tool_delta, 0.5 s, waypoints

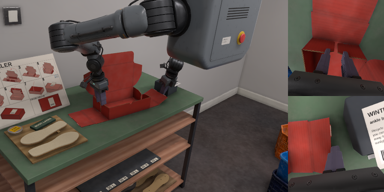R 171 670 1504, -24 95 22, 70 1 72, 0. L -157 633 1257, 14 98 12, -63 -1 78, 31. Base. Camera 707, 4 42 91, 100 -9 0

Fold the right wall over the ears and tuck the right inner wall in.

R512474461533499533520 L503496509501501500502 B500500500
